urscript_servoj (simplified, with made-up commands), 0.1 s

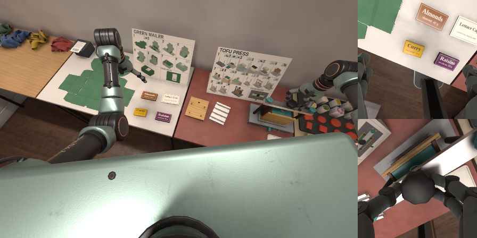R joints 1 64 72 64 -83 128, 397 -639 216, 0 0 -100, -82 -58 0, 38, tips 0 -28 145, 12 27 146, -12 27 146. L joints 37 -6 76 -5 -113 92, 590 192 266, 0 0 -100, 0 -100 0, 126, tips 0 75 145, 12 -74 147, -12 -74 147. Torso joints 945. Base. Camera 112 -9 832, 39 -4 -92, -11 -99 0
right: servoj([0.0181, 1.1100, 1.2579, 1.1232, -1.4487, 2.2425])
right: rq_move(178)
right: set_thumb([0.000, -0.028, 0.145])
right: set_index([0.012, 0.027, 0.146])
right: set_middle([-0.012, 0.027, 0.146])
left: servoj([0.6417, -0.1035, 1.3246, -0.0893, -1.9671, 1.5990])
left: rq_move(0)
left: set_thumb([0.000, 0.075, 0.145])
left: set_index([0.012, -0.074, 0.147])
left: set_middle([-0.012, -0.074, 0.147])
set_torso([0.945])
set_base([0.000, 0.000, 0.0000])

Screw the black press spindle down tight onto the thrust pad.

right: servoj([0.0279, 1.1047, 1.2523, 1.1166, -1.4566, 2.2936])
right: rq_move(208)
right: set_thumb([0.000, 0.006, 0.129])
right: set_index([0.012, 0.001, 0.137])
right: set_middle([-0.012, 0.000, 0.136])
left: servoj([0.6423, -0.1032, 1.3228, -0.0888, -1.9662, 1.5991])
set_base([0.000, 0.000, 0.0001])
